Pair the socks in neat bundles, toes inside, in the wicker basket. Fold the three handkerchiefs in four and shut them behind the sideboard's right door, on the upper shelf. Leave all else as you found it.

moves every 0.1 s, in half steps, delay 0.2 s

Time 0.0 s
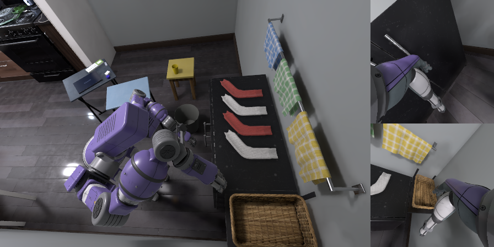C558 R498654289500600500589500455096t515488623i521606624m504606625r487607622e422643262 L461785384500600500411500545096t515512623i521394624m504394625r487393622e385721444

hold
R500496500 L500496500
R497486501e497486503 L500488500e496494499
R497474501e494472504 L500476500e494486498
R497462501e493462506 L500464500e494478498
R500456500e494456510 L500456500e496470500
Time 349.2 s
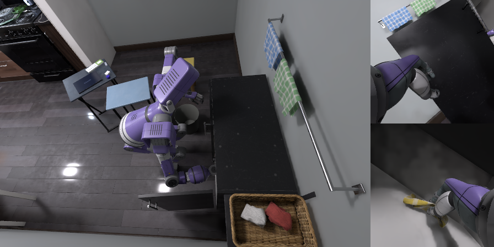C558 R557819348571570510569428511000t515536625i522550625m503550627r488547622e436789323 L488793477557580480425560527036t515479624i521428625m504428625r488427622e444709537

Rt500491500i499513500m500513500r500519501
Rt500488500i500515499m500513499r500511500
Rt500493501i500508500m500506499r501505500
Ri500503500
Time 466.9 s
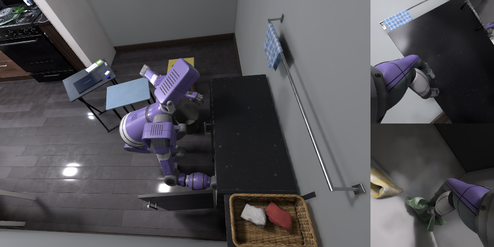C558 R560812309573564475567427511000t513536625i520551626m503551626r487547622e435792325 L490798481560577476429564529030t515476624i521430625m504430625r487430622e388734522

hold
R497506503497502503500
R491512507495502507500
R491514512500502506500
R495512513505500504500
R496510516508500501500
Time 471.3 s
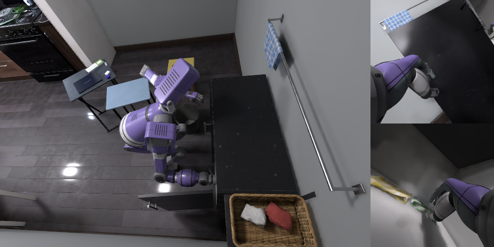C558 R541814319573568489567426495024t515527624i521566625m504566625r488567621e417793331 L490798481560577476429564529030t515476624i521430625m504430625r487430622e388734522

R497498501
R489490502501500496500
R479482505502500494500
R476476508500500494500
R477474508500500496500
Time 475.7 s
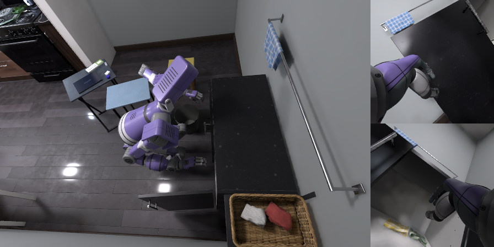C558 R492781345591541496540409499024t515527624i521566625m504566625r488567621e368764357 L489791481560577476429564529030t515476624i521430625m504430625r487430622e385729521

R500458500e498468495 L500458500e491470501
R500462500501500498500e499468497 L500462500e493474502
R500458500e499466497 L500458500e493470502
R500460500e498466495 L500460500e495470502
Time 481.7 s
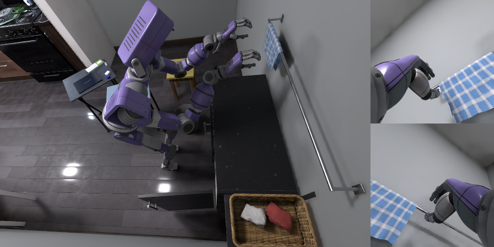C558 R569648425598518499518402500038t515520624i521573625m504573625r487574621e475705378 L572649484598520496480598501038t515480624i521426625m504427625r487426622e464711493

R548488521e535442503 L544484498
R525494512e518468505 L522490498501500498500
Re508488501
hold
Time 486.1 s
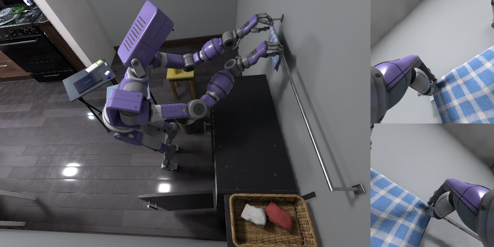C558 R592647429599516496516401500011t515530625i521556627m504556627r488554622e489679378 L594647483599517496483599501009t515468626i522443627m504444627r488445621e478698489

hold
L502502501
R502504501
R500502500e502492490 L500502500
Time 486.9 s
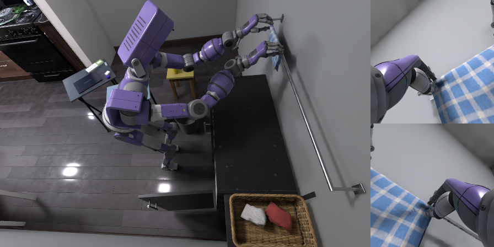C558 R592647429599516496516401500011t515531625i522556627m503557626r488554622e490677376 L593647483598517496483599501009t515467626i522443627m504443627r488445621e477698489

R496500500t501519494i499487495m501492497r500498499e502494490 L494500500
R501502498t500509498i499493498m501496499e503492493 L499502502t502483494i499511496m500508497r500499500
R503504497i499493498e503494493 L504502500t502487495i499508497m500505498
R501502498t500507498i499492497m500498499e503494493 L500502500t502485495i499509497
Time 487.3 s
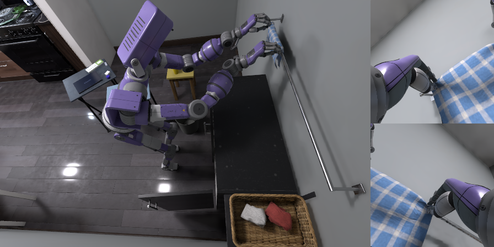C558 R589646430599516496516401500000t516539624i521553626m504552624r488551621e490676374 L591646483598517496483599501000t515461624i521447625m504447625r488445621e477699490

R500502500t500510497i499490497m500497499e503492493 L500502500t502484494
R498502499t500511496i499490496m500496499e503492493 L498500499t502483493i499510496m501506497
R497500501t501512496i499489496e501492492 L497500501t502482493
R496500500t501513495i499488495m500496498e503492493 L497500501
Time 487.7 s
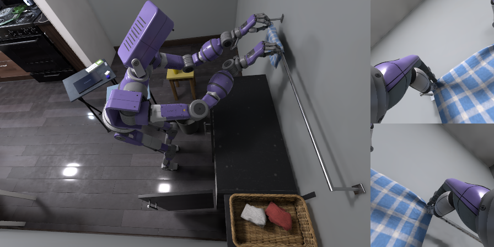C558 R589647430599516496516401500000t516539624i521553626m504552625r488551621e491675373 L591647483598517496483599501000t515462624i521447626m504448625r488444621e476700490

Rt501514495i499487495m501496498e501492492 L496498500i499510496
R496498500t501515494m501495498 L496498500
R496498500t501516494i499486495 L496498500
R496500500 L496500500
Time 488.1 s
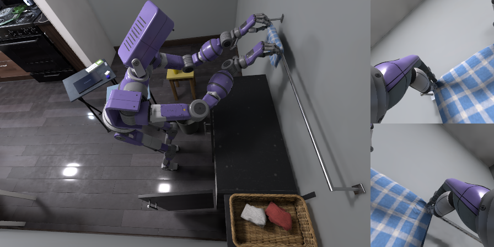C558 R588647430599517496517401500000t516539624i521553626m504551625r488551621e491673371 L590646483598517496483599501000t515462624i521448625m505448625r488444621e476700490

R496498500 L496498500
R494498500 L496498500
R494500500 L494498500
R496500500 L494500500
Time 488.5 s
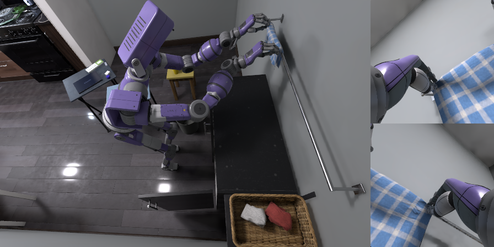C558 R587646430599517496517401500000t516539624i521552626m504550625r488551621e491674371 L589646483598517496483599501000t515462624i522448625m505448625r488444621e475701490

R496500500 L496500500
R496500500 L497500501
L497500501
hold
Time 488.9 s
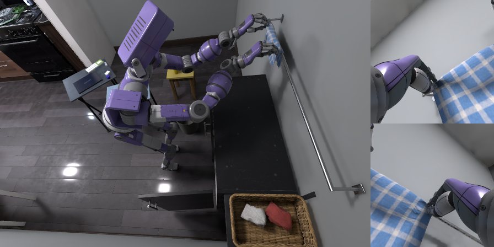C558 R586646430599517496517401500000t516539624i521552626m504550625r488551621e491674370 L588646483598517496483599501000t515462624i522448625m505448625r488444621e475702490

R500500500
hold
hold
hold
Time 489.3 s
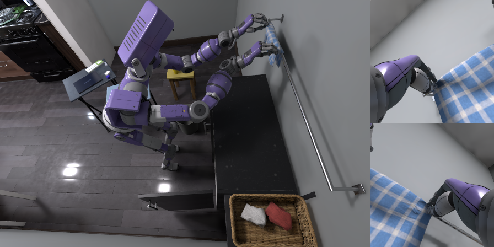C558 R586646430599517496517401500000t516539624i521552626m504550625r488551621e491674370 L588646483598517496483599501000t515462624i522448625m505448625r488444621e474702490

hold
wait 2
R493490502501500503500 L494490500499500502500
R486480503500498506500 L487480501500500506500
R478470502500500511500 L478472502501500509500
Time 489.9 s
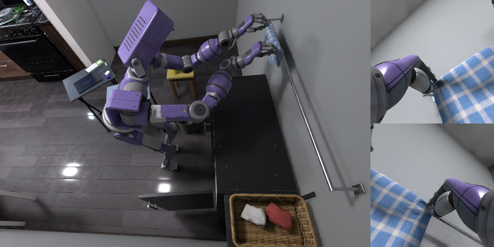C558 R586646430598517496517401500000t516539624i521552626m504550625r488551621e491674370 L588646483598517496483599501000t515462624i522448625m505448625r488444621e474702490

R472468500500500511500 L470468501500500511500
R467470502500500511500 L465470501500500511500
R463474501502500511500e503488486 L463474501502500511500
R458478499502500511500 L460480499502500511500
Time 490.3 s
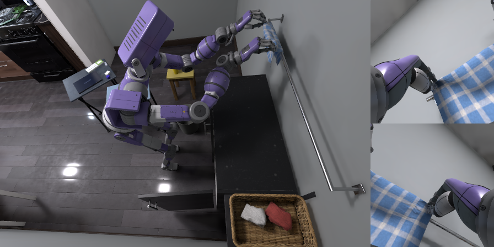C558 R580640430597524497524403500000t516539624i521552626m504550625r488551621e492672367 L583640483597524496476597500000t515462624i522448625m505448625r488444621e474700493

R454482497500500511500 L456480498500500511500
R455486495501500509500 L455484495501500509500
R458490492501502509500 L457488494501500509500
R469494486501502509500 L468496488500500511500
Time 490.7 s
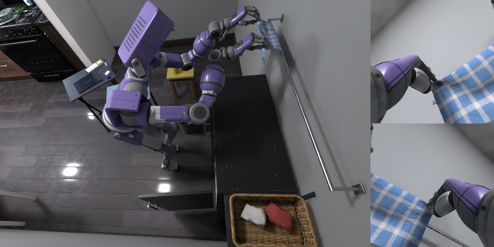C558 R571636430595532497532405499000t516539624i521552626m504550625r488551621e492671364 L573636483595532496468595501000t515462624i522448625m505448625r488444621e472700496

R479500483501500509500 L479502481501500509500
R485510479500500511500e498500478 L483510478501500509500
R485520479500500511500e497504475 L485518479501500509500
R485528479501500509500 L485526477501500509500
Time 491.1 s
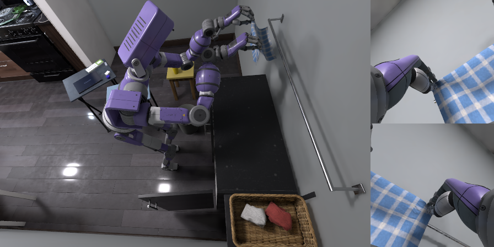C558 R564636426592539497539408498000t516539624i521552626m504550625r488551621e492672361 L566636479592539497461592501000t515461624i522447625m505448625r488444621e472701496

R485534477501500509500 L485536477500502511500
R488540476501500509500 L485540477500502511500
R488544476501500509500 L485542477501500509500
R487544478501500509500 L487544478501500509500
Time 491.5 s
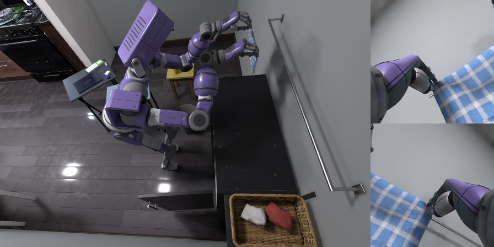C558 R561642421589545497545411498000t516539624i521552626m504550625r488551621e490676356 L564642475589545496455589501000t515461624i522447626m505448625r488444621e470704494

R487544478499502508500e489518474 L488546476501500509500
R486542480499500508500 L487542478501500509500
R485544477500500511500 L485542477501500509500
R485538477500500511500 L487540478501500509500
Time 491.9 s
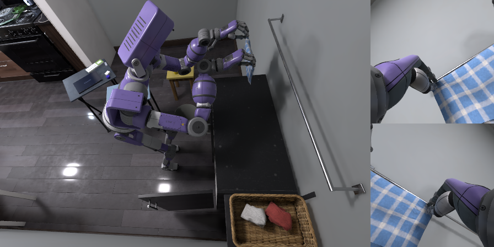C558 R558653416586551497551414499000t516539624i521552626m504550625r488551621e488681350 L560653469586551496449586502000t515461624i522447626m505448625r488444621e466709492

R485536477501500509500 L485536477501500509500
R487534478502500507500 L485534477501500509500
R485536477502500507500 L484534475499500508500
R484534475500502506500e485512473 L484534475500500506500
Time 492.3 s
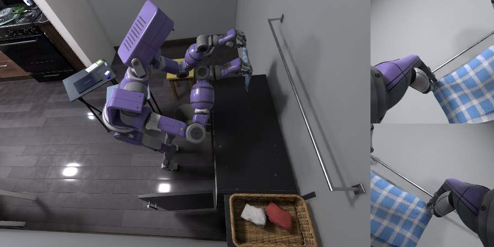C558 R555661411583556497556417498000t516539624i521552626m504550625r488551621e485686345 L557660465583556497444583502000t515461624i522447626m505448625r488444621e463713489

R484534475499502508500 L483534476502500507500
R484534475501500509500 L483536476502500507500
R484534475502500507500 L484534475502500507500
R485534477500500506500 L486534475499500508500
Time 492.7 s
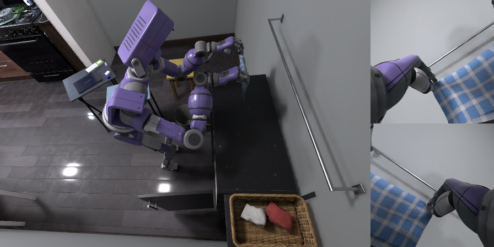C558 R551669405579561497561421498000t516539624i521552626m504550625r488551621e481689339 L553669459579561497439580502000t515461624i522447626m505447625r488444621e459717485

R486536480499500508500 L485536477499500508500e484514492
R486536482501500509500 L486536480502500507500
R486536482502500507500e482510476 L485536483502500507500
R488536482500500506500 L487536484500500506500
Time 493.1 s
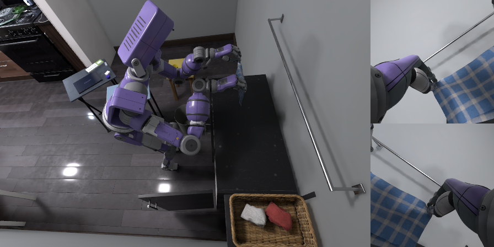C558 R548676401576565497565424498000t516539624i521552626m504550625r488551621e477693334 L550676454576564497436577502000t515461624i522447626m505447625r488444621e456721483

R488538487500500506500 L488538487499500508500
R490538492502500507500 L491538490501500509500
R491540495501500509500 L491540495502500507500
R491540496499500508500 L490540498502500507500
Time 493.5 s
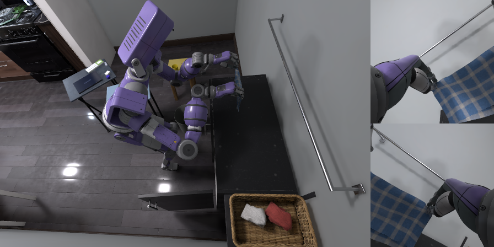C558 R545686397572569498569428497000t516539624i521552626m504550625r488551621e473696330 L547685451572569497431572502000t515461624i522447626m505447625r488444621e451723481

R490540498500500506500e488510493 L487540499500500506500
R491534501500500504500 L489532500500500506500
R493526502500500504500 L493524502
R496514500 L497514501
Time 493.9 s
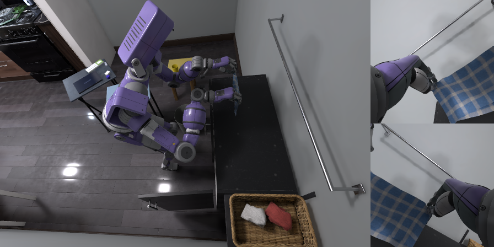C558 R543694397569572498572431498000t516539624i521552626m504550625r488551621e470698329 L545694450569572497428569502000t515461624i522447626m505447625r488444621e446726481

hold
hold
hold
hold
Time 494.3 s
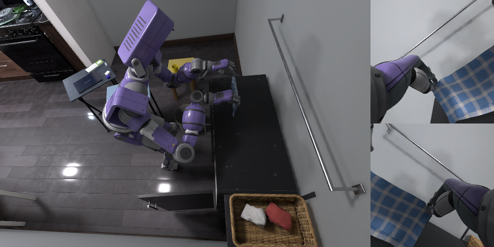C558 R542696397568573498573432498000t516539624i521552626m504550625r488551621e469699329 L545696451568573497427569502000t515461624i522447626m505447625r488444621e444726481

hold
R504506500499500502500 L504506501501500503500
R510512497500500504500 L510514502500500504500
R511520498502500507500 L512520502500500506500
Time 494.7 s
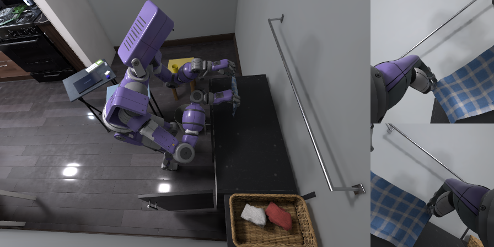C558 R542696397568573498573432498000t516539624i521552626m504550625r488551621e469699329 L545696451568573497427568502000t515461624i522447626m505447625r488444621e444726481

R507524498502500507500 L508522501499500508500
R498524499500500506500 L497524501500500506500
R489524500 L489526500500500504500
R482524502499500502500 L482524502
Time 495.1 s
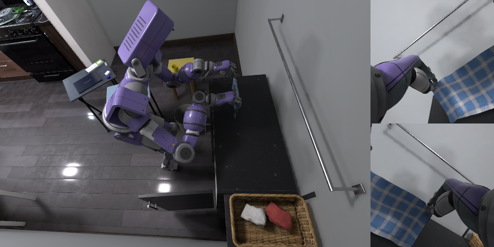C558 R544701397564577498577436497000t516539624i521552626m504550625r488551621e469700329 L546701451564577497423564502000t515461624i522447626m505447625r488444621e444726481

R478524500e490508494 L478524500501500503500
R478522500e490506494 L478522502
R480522501501500503500 L480522501
R480520501 L480522501
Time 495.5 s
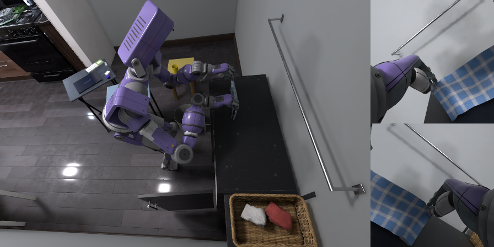C558 R540706397563577498577437498000t516539624i521552626m504550625r488551621e466702328 L542706451563578497422563503000t515461624i522447626m505447625r488444621e438728482

R478522502 L478522500
R478522502 L478520502
R478522502 L478520502
R478520500 L478520502
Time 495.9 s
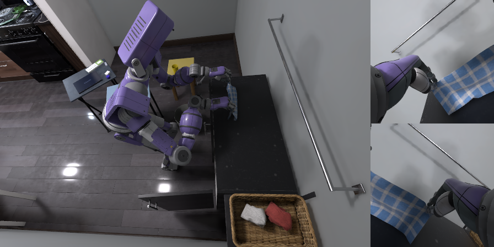C558 R535711397563578498578437497000t516539624i521552626m504550625r488551621e463705327 L537711451563578498422563503000t515461624i522447626m505447625r488444621e431729482

R477520500 L478520502
R478518502 L478518500
R478520502e489506496 L478520502
R478520502e489506496 L476520501
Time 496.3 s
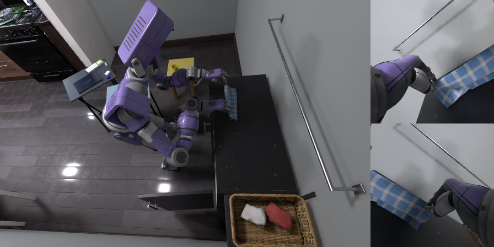C558 R530715397563578498578437497000t516539624i521552626m504550625r488551621e460707327 L532715451563578497422563503000t515461624i522447626m505447625r488444621e424730482

R478520502e486508497 L478520502
R476520501e484510498 L478520502
R477520500499500497500e484510498 L478520502
R478520500 L478520500
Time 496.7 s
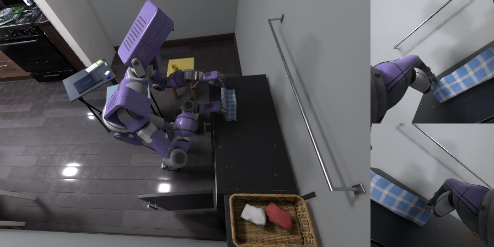C558 R525720397563578498578437497000t516539624i521552626m504550625r488551621e457709326 L527719452563578498422563503000t515461624i522447626m505447625r488444621e416730482

R478520502 L478520500501500498500
R478520502 L476520501
R478520502 L476520501
R476520501501500498500 L476520501498500499500
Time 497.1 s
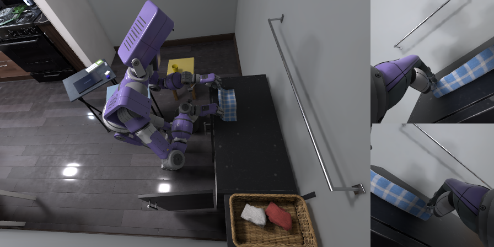C558 R521723397564577498577436498000t516539624i521552626m504550625r488551621e453711325 L523723452564577498423564503000t515461624i522447626m505447625r488444621e409730481

R476518501 L478518502
R476518501499500497500 L476518501501500498500
R476518501499500497500e488506498 L476518501500500496500
R476516501500500496500e488506498 L474516501500500496500
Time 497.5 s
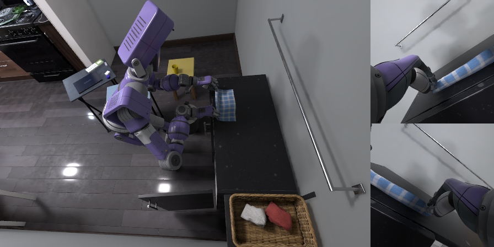C558 R516727398564576498576436497000t516539624i521552626m504550625r488551621e449714325 L518727452564577497423564503000t515461624i522447626m505447625r488444621e400728480

R474516501500500494500e483508500 L474516501500500494500
R471516502500500494500e481508499 L473514503501500492500
R473512503498500493500 L473514503498500493500
R476510501499500491500 L476510501498500493500
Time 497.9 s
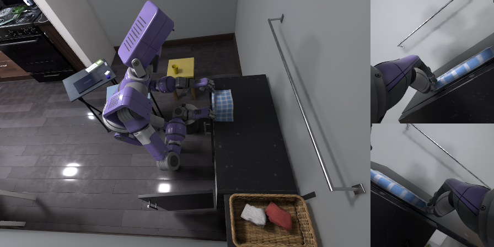C558 R510731398567574498574432498000t516539624i521552626m504550625r488551621e446715324 L512731452567574497426568503000t515461624i522447626m505447625r488444621e391726477

R482506502501500492500 L482508502499500491500
R489504500500500496500 L491504501
hold
L500500500
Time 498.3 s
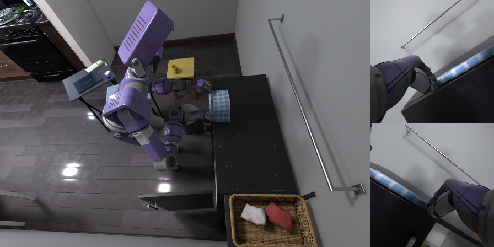C558 R505732398572570498570428498000t516539624i521552626m504550625r488551621e443716324 L508732452572569497431572503000t515461624i522447626m505447625r488444621e384724473

hold
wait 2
R502500501
R503500499
hold
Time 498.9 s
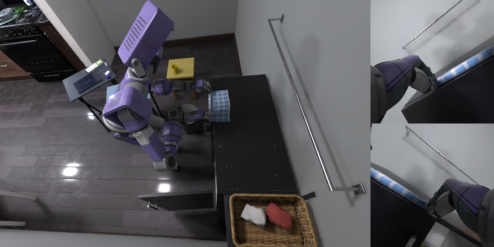C558 R505733398572570498570428498000t516539624i521552626m504550625r488551621e443716324 L508732452572570497430572502000t515461624i522447626m505447625r488444621e384724473

hold
hold
hold
hold
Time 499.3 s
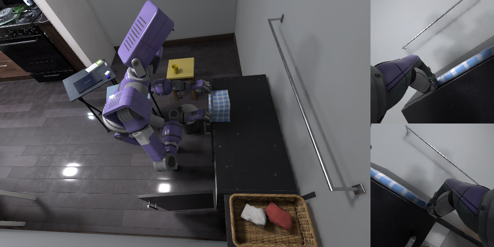C558 R506733398572570498570428498000t516539624i521552626m504550625r488551621e443716324 L508732452572570497430572502000t515461624i522447626m505447625r488444621e384724473

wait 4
R494502500 L494502500
R489502502 L489502502
R487502501 L487502501
R487502501 L487502499
L491502501
